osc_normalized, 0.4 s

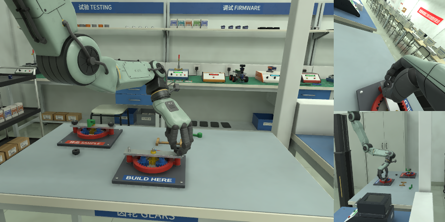R 487 -283 79, 2 -2 -100, -76 -65 -1, 25, tips 20 32 148, 30 75 150, 8 78 149, -13 51 67. Base. Camera -221 -302 415, 96 8 -29, 9 -100 2

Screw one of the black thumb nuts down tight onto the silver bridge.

[-0.008, 0.000, -0.008, 0.029, 0.034, 0.000, 0.38, -0.001, -0.023, -0.001, -0.001, 0.052, -0.003, 0.000, 0.031, 0.000, 0.000, -0.010, 0.038, 0.000, 0.000, 0.000]
